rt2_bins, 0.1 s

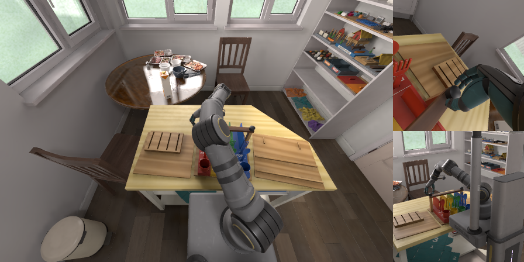R 522 146 176, 0 0 -100, -12 99 -1, 35, tips 13 16 105, 18 63 105, 3 63 105. Base. Head 0 52. Camera 16 159 750, 62 0 -78, 0 -100 0

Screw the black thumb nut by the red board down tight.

0 128 128 128 128 129 141 145 128 128 128 128 128 128 128 128 128 128 128 128 128 128
